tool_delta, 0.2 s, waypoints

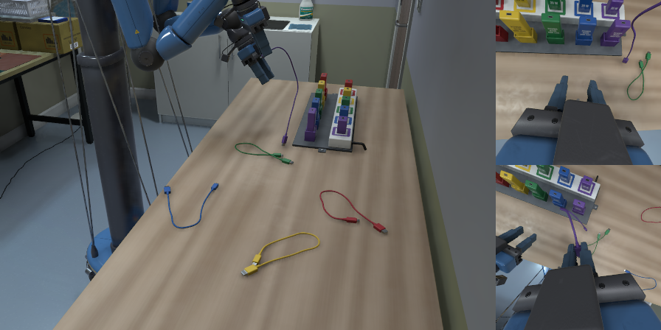R 51 334 1314, 40 91 6, 28 -6 -96, 12. L 65 473 1495, 54 81 -23, -39 0 -92, 40. Base. Camera 1478, 0 48 88, 100 0 0

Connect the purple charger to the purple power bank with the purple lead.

R519461478501510504488 L496506502499499501500 B500500500
